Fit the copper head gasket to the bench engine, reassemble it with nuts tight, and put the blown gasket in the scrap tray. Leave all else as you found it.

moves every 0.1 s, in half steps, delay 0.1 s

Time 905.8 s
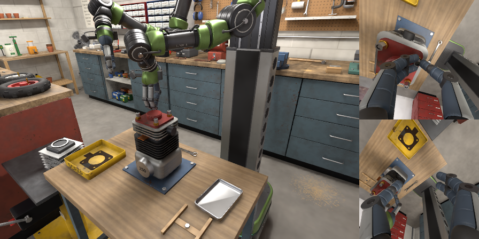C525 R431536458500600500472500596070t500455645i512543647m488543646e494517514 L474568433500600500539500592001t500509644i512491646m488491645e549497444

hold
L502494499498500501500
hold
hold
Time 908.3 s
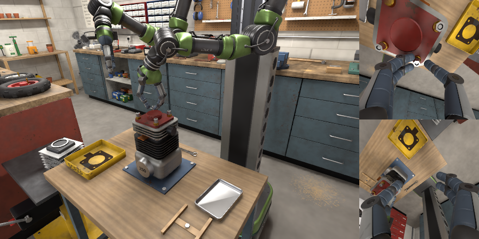C525 R431536458500600500472500596070t500455645i512543647m488543646e494517514 L473567433500600500404500528018t500518646i512483647m488483647e573514453

L504498498501440502500t500495500i500505500m500505500
Lt500495500i500505500m500501500
L502498499500494500500t500495500i500505500m500499500
L503498501500528500500t500497500i500500499
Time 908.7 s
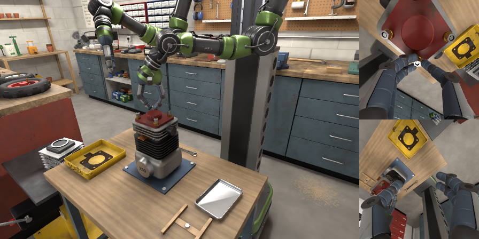C525 R431535458500600500472500596070t500455645i512543647m488543646e494517514 L473568432500600500400500494006t500512646i512489647m488488647e575515455

L502500504500572500500t500496498i500504498m500504499
L504500505500614500500t500493496i500507497m500509497
L504498505500636500500t500492496i500509497m500509497
L504498505501646502500t500492496
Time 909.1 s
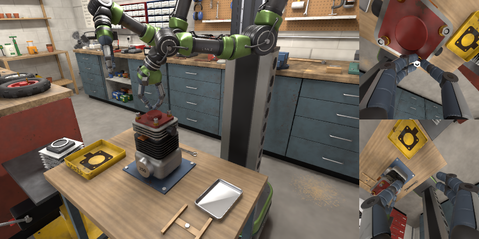C525 R431536458500600500472500596070t500455645i512543647m488543646e494517514 L473568433501600500403501524003t500510645i512490647m488489646e573514453

L504496505501648502500t500490495
L505496502503648501500t500489495i500509496m500506498
L505496502503648501500
L506496500502648499500
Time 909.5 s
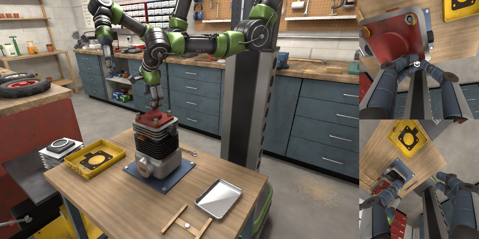C525 R431536458500600500472500596070t500455645i512543647m488543646e494517514 L474568433501600499451502587001t500509644i512491646m488491646e564509447

L506496500502648499500
L506494498502624499500
L504494498502580499500
L504494498
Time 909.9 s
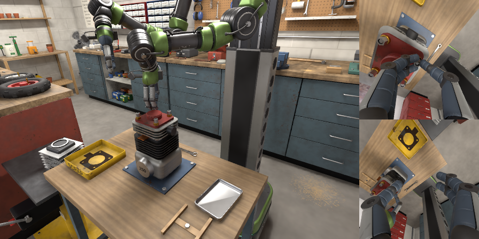C525 R431535458500600500472500596070t500455645i512543647m488543646e494517514 L474568433500600499529501596001t500509645i512492646m488491646e551499444

hold
hold
Lt500491496i500507497m500505498
Lt500495498i500504498m500503499
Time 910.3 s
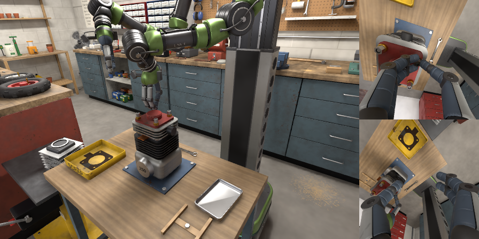C525 R431535458500600500472500596070t500455645i512543647m488543646e494517514 L474568433500600500544500590001t500509645i512492646m488491646e548496444

L502496499500496500500t500498499i500502499m500501499
L502496499500492500500t500501500i500499500m500499500
L502498499500480500500t500502500i500498500m500498500
L503498501500466500500t500503500i500497500m500497500
L501500502500432500500t500503500i500495500m500496500
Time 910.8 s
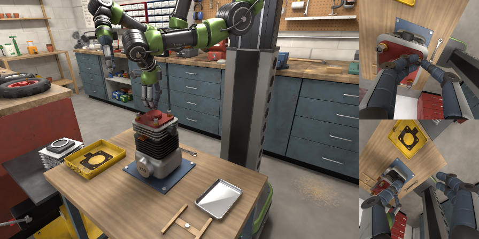C525 R431536458500600500472500596070t500455645i512543647m488543646e494517514 L474567433500600500541500591005t500512645i512490646m488490646e548496443

L501500502498400501500t500506500i500494500m500493500
L501498502500374500500i500495500m500493500
L501498502500364500500i500496500m500496500
L501498502501360502500m500499500
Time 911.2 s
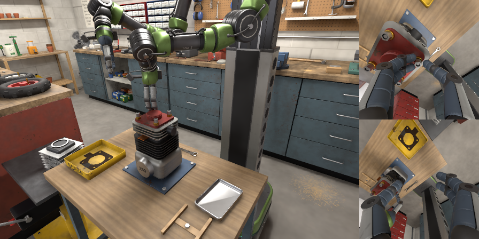C525 R431536458500600500472500596070t500455645i512543647m488543646e494517514 L474568433500600499495501600016t500517645i512485646m488483646e556503445

L500498500501360502500
L500498500501360502500
L500498500501368502500i500499501
L500498500501404502500
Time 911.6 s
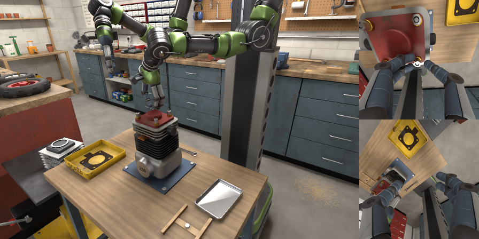C525 R431535458500600500472500596070t500455645i512543647m488543646e494517514 L473568433501600499425501567018t500519645i512483646m488482646e568511449

hold
hold
hold
hold
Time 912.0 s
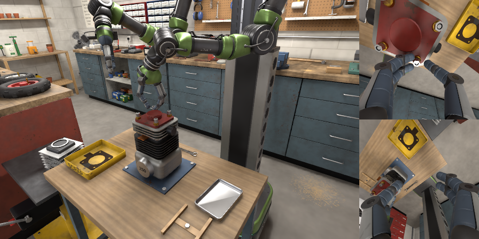C525 R431536458500600500472500596070t500455645i512543647m488543646e494517514 L473567433501600500405500531019t500519645i512482647m488482646e572514452

hold
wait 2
L504502500
hold
hold
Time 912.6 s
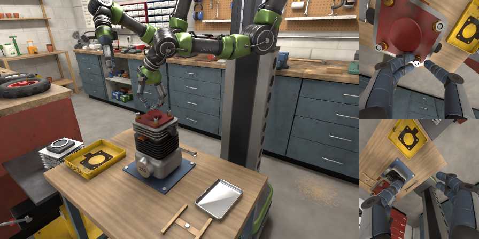C525 R431536458500600500472500596070t500455645i512543647m488543646e494517514 L473568433501600500405501531019t500519645i512482647m488482646e572514452

hold
hold
L504498500500458500500t500496500i500506499m500504500
L506498498498422501500i500506499
L504498498499422503500t500496500i500505500m500504500
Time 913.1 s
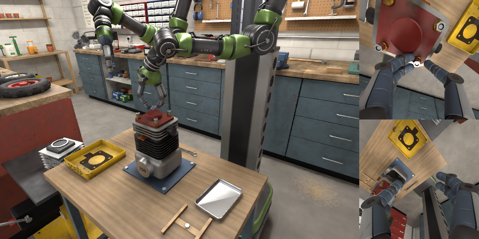C525 R431536458500600500472500596070t500455645i512543647m488543646e494517514 L473568433501600500404501527017t500518645i512483647m488483646e573514452

Lt500496500i500504500m500504500
L503498501499484503500t500496500i500504500m500504500
L503498501500508500500t500496500i500505500m500504500
L503498501500550500500t500496500i500499500m500504500
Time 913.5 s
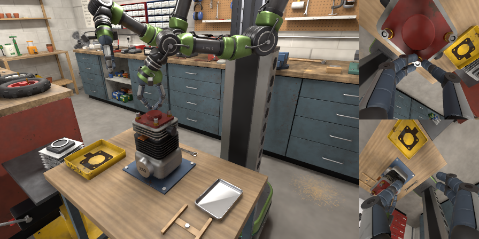C525 R431535458500600500472500596070t500455645i512543647m488543646e494517514 L473568432500600500400500494007t500512645i512489647m488488646e575515455

L502498504500594500500t500501500i500499500m500504500
L504498505500628500500t500501500m500505500
L504498505500642500500m500505500
L503498503501648502500t500496499i500503499m500501500
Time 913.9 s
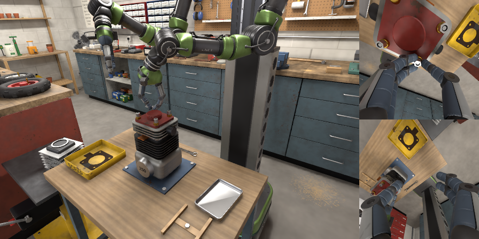C525 R431536458500600500472500596070t500455645i512543647m488543646e494517514 L474568433501600499406501533006t500513646i512488647m488492647e573514452

L503498503503648501500t500490496i500507497m500502498
L503496503503648501500t500487494i500512495m500504497
L505496502502648499500t500487494m500507496
L506496500502648499500t500489495
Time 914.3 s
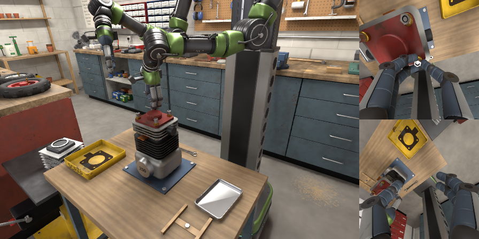C525 R431535458500600500472500596070t500455645i512543647m488543646e494517514 L474568433500600499460501591001t500510645i512489646m488494646e563508447

L506494500502642499500
L504494500504604498500
hold
L503494501
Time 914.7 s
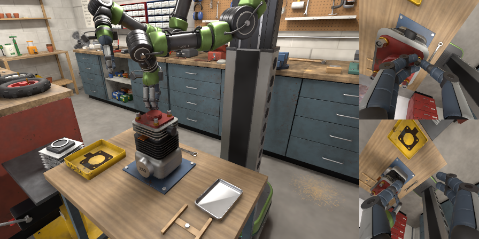C525 R431536458500600500472500596070t500455645i512543647m488543646e494517514 L475568433499600499535501594000t500509645i512489646m488495645e550498444

hold
hold
hold
hold
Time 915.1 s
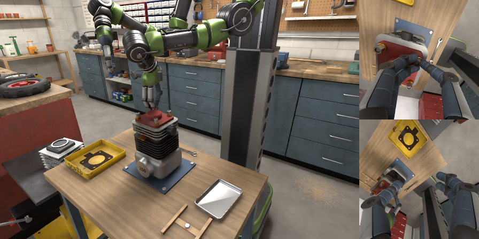C525 R431536458500600500472500596070t500455645i512543647m488543646e494517514 L475568433500600500544500590000t500509644i512489646m488495645e548497444

L503496501500498500500t500495498i500505498m500503499
L503496501500494500500t500501500i500501500m500501500
L501496502500482500500t500502500i500498500m500499500
L501496502498464501500t500503500i500497500m500497500
L499498503498430501500t500503500i500496500m500496500
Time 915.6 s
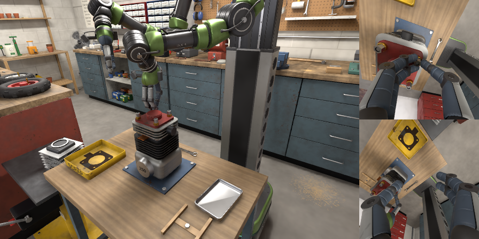C525 R431536458500600500472500596070t500455645i512543647m488543646e494517514 L475568433500600501541500591003t500511645i512489647m488494646e549497444

L499498503498398501500t500506500i500494500m500492500
L499498503500374500500m500491500
L501498502502364499500i500498500m500491500
L500498500503362501500m500495500
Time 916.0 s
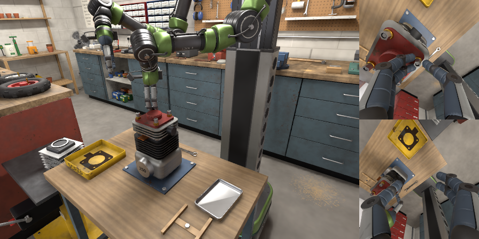C525 R431536458500600500472500596070t500455645i512543647m488543646e494517514 L474568433500600499494501600015t500516645i512483646m488486646e557503445

L502498499501360502500t500501500m500499500
L501498497501360502500
L502498499501368502500t500501501
L500498500502404504500i500498501
